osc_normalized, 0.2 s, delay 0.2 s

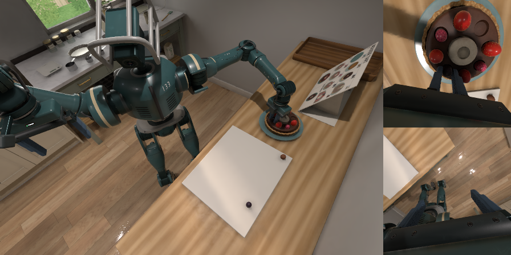R 311 -277 469, 0 0 -100, 0 -100 0, 110. L 293 548 66, 0 0 -100, 100 5 0, 23. Base. Camera 698 -22 833, -58 16 -80, 40 91 -11

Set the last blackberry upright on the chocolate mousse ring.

[0.000, 0.000, 0.000, 0.000, 0.000, 0.000, -1.00, 0.000, 0.000, 0.099, 0.000, 0.000, 0.000, 0.34, 0.000, 0.000, 0.000]
